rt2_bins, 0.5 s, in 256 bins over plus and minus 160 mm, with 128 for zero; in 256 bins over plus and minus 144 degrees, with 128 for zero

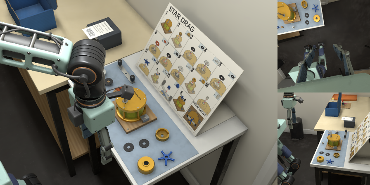R 313 -237 1105, -2 1 -100, 1 -100 -1, 79. Base. Camera 116 -679 1857, 38 52 -76, 81 -58 1

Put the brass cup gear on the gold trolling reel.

0 209 151 62 128 128 129 133 128 128 128
